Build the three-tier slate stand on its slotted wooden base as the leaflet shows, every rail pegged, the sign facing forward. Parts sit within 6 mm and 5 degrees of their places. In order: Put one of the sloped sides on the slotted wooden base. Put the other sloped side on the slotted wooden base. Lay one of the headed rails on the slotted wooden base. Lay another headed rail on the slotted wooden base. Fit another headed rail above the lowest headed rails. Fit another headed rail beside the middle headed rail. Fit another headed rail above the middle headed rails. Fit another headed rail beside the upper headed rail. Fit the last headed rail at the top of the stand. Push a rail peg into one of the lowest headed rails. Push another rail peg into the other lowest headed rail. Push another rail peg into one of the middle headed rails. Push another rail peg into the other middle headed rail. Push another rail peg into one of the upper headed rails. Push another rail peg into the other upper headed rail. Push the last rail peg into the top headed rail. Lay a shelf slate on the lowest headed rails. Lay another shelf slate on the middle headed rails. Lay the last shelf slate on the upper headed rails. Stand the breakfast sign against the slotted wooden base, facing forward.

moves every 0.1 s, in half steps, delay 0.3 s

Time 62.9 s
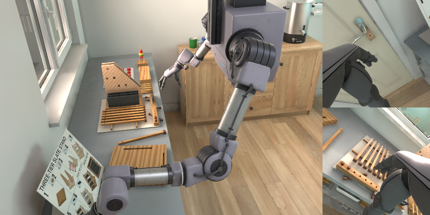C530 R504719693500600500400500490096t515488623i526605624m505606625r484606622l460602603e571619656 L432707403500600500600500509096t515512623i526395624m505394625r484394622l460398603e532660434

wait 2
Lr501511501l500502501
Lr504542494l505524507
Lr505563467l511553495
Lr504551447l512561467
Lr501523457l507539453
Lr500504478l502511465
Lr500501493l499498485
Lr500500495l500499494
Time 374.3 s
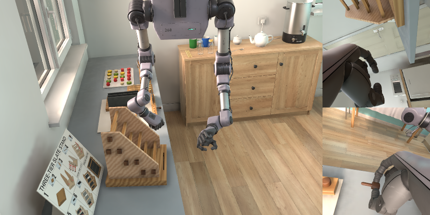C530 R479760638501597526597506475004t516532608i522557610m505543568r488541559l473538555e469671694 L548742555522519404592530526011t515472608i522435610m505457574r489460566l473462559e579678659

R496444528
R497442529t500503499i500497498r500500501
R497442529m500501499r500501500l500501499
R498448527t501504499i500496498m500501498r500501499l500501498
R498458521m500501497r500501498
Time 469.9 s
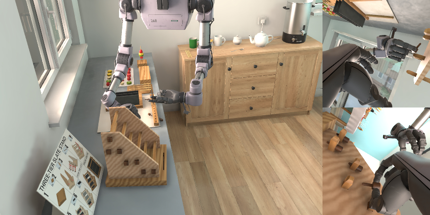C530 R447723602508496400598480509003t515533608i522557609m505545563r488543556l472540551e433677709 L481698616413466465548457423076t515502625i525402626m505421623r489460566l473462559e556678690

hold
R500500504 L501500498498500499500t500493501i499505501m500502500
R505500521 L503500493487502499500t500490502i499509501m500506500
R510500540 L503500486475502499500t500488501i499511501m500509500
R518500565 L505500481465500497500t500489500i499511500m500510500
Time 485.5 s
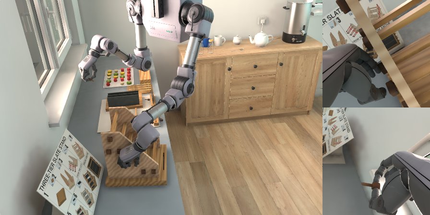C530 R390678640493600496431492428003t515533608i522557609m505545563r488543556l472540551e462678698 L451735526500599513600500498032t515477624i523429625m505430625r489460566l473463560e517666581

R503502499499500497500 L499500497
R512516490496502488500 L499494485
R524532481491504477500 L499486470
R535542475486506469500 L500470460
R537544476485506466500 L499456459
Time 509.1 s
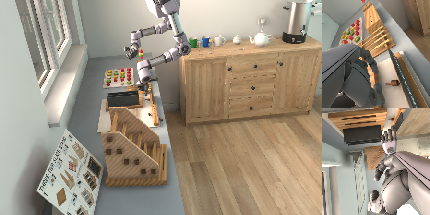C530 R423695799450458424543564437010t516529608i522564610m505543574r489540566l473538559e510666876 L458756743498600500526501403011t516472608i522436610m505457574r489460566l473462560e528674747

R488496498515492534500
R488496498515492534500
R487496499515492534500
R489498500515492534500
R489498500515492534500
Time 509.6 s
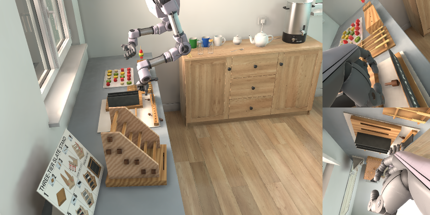C530 R421694797470457415523583450010t516529608i522564610m505543574r489540566l473538559e507668874 L458756743498600500526501403011t516472608i522436610m505457574r489460566l473462560e528674747

R487498499515490534500
R487498501515490534500
R487498501515490534500
R487496501515490534500
R484496502517490534500
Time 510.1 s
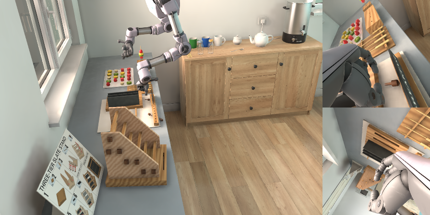C530 R419693797488462408501592462010t516529608i522564610m505543574r489540566l473538559e504670872 L458756743498600500526501403011t516472608i522436610m505457574r489460566l473462560e528674747

R483498504517490534500
R485500505518490532500
R485500505518490532500
R485498507518490532500
R482496508518490532500
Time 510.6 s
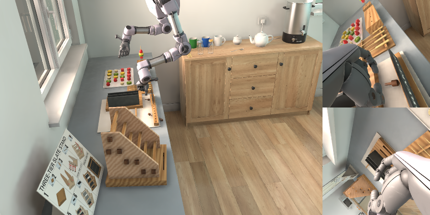C530 R416693798509477403472593475010t516529608i522564610m505543574r489540566l473538559e500672870 L458756743498600500526501403011t516472608i522436610m505457574r489460566l473462560e528674747

R484498509518488531500
R484498509518488531500
R481498510518488531500
R480496512518488531500
R480496512518488531500
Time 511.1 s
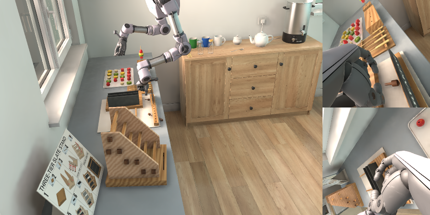C530 R412694800523498403447584486010t516529608i522564610m505543574r489540566l473538559e496673868 L458756743498600500526501403011t516472608i522436610m505457574r489460566l473462560e528674747

R480496514520488531500
R480496514520488531500
R479496516521488529500
R478494517523488530500
R478494519523488528500
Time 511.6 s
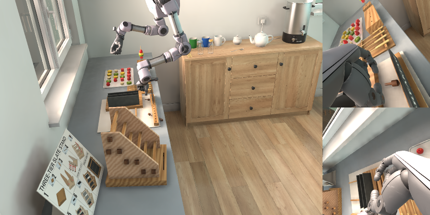C530 R407694803531523408427568492010t516529608i522564610m505543574r489540566l473538559e492675866 L458756743498600500526501403011t516472608i522436610m505457574r489460566l473462560e528674747

R480494520523488528500
R479492522522488528500
R479490522523488528500
R476490523524488526500
R475488525527488525500
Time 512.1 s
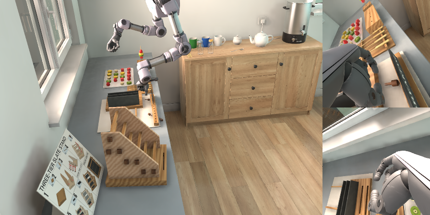C530 R401693808531549419412547495010t516529608i522564610m505543574r489540566l473538559e488676863 L458756743498600500526501403011t516472608i522436610m505457574r489460566l473462560e528674747

R477488527527488525500
R477486527527488525500
R476484529527486525500
R478484530527488523500
R479482533530488522500
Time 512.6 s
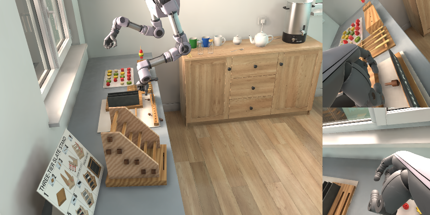C530 R395691816524573436404526492010t516529608i522564610m505543574r489540566l473538559e484677861 L458756743498600500526501403011t516472608i522436610m505457574r489460566l473462560e528674747

R479480533530488522500
R478478535530490522500
R479476537531490520500
R481476538531490518500
R481472540532490517500
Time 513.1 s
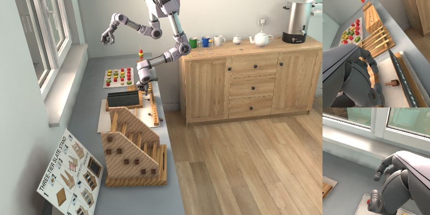C530 R389687825512591460401507485010t516529608i522564610m505543574r489540566l473538559e479678858 L458756743498600500526501403011t516472608i522436610m505457574r489460566l473462560e528674747

R483472539532492517500
R486472535530492516500
R490478531527494513500
R495486519517496506500
hold
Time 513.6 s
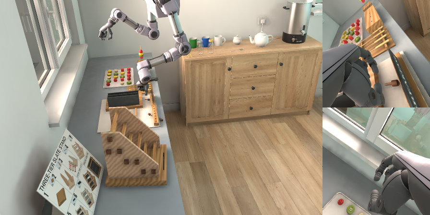C530 R383681836498599488403495477010t516529608i522564610m505543574r489540566l473538559e474678856 L458756743498600500526501403011t516472608i522436610m505457574r489460566l473462560e528674747

hold
hold
hold
hold
R498500499
hold
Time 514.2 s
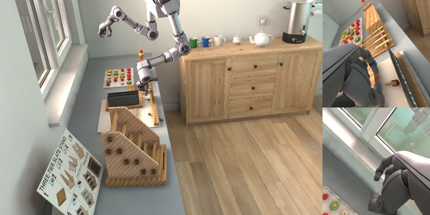C530 R381678841493600500404493473010t516529608i522564610m505543574r489540566l473538559e472678854 L458756743498600500526501403011t516472608i522436610m505457574r489460566l473462560e528674747

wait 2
L511520500
L519542501
L518556503500502500500
L512556502
L504542501
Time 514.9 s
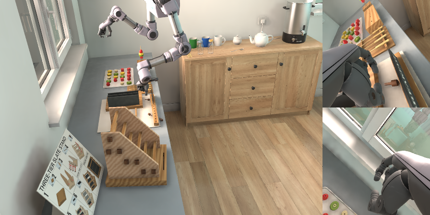C530 R381677841493600500404493473010t516529608i522564610m505543574r489540566l473538559e472678854 L458757743498600500526501404011t516472608i522436610m505457574r489460566l473462560e528674747

L503528499
L500514500
hold
hold
hold
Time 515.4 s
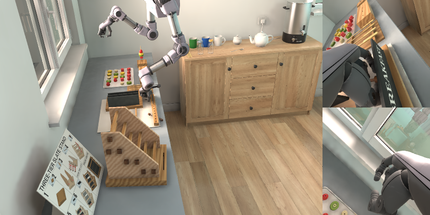C530 R381678841493600500404493473010t516529608i522564610m505543574r489540566l473538559e472678854 L461770743498600500525501403011t516472608i522436610m505457574r489460566l473462560e524675746

L500502500t500497500i500504500
L500504500t500495500i500505500
L500504500i500505500
Li500505500
Lt500498500i500505500
Lt500501499i500501499
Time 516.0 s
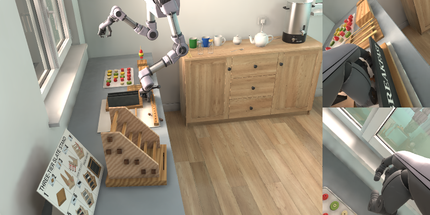C530 R381678841493600500404493473010t516529608i522564610m505543574r489540566l473538559e472678854 L461771743497600500525501403006t516469608i522439610m505457574r489460566l473462560e524676746

Lt500498498i500502498m500500497r500500497l500500498
Li500503498
Lt501495499i500504499m500500497r500500497l500500497
Lm500500497r500500497
Li500504499m500500497r500500497l500500498
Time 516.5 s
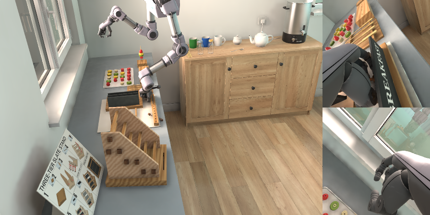C530 R381678841493600500404493473010t516529608i522564610m505543574r489540566l473538559e472678854 L461771743497600500525501403004t515468607i522442609m505456573r489460565l473462559e524676746

Li500505498m500500497r500500497l500500498
Lm500500497r500500497l500500498
L501500498m500500497l500500498
L501490498m500500497r500499497l500499498
L502480501
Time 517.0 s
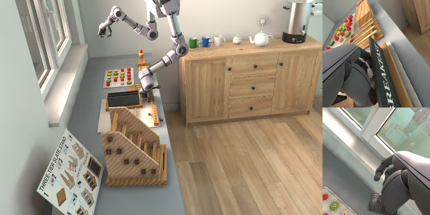C530 R381678841493600500404493473010t516529608i522564610m505543574r489540566l473538559e472678854 L461771743497600500525501403003t515467608i522443609m505456568r489460560l473462555e524676746

L500472500t501495498m500499497l500499498
L500468500r500499499l500499498
L500458496
L502444488500496500500
L512436457500486500500
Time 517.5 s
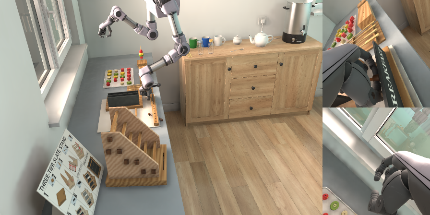C530 R381678841493600500404493473010t516529608i522564610m505543574r489540566l473538559e472678854 L461766743497600500525501403003t515467608i522443609m505456564r488459557l473461552e526675747

L520434426500476500500
R501502496 L520436407500470500500
L515440405502468501500
L506444401502464501500
R500500500 L498452399500462500500
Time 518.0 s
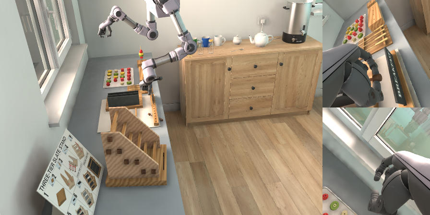C530 R381678841493600500404493473010t516529608i522564610m505543574r489540566l473538559e472678854 L464751732498600499537500407003t515467608i522443609m505455563r488458556l472461551e537670738

L483466404500462500500
L474478411500462500500
L461492417499460502500
L450506423499460502500
L437520431500460500500
